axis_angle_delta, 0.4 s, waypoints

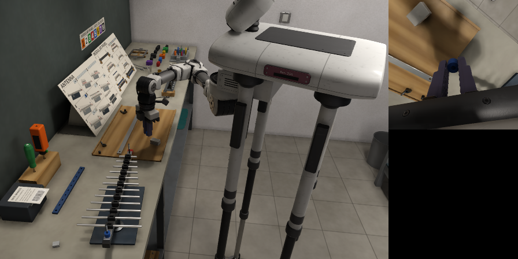R 537 119 133, 1 0 -100, -94 35 0, 16. Base. Camera -182 1115 917, 38 -76 -53, -88 -47 4

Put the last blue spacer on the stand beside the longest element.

position: 0.9 9.5 5.4; rotation: 0.00 0.02 -1.00 14.9; gripper: 0.0
base: 0.0 0.0 0.0
